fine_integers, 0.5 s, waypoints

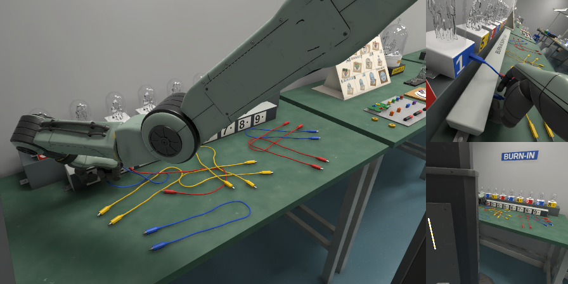R 695 -87 24, 21 -16 -96, -60 -80 0, 13, tips 22 34 130, 23 80 131, 8 52 86, -13 48 79. Base. Camera 136 427 554, 34 -79 -51, -92 -39 0
69541,-8714,2383,28755,-9480,3882,1333,2234,3357,13016,2311,7964,13054,822,5236,8561,-1345,4831,7917,0,0,0

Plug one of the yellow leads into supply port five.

68346,-8010,3731,28758,-9476,3878,1227,2222,3397,12898,2300,7791,13047,821,5264,9006,-1349,4834,7947,2,0,-1
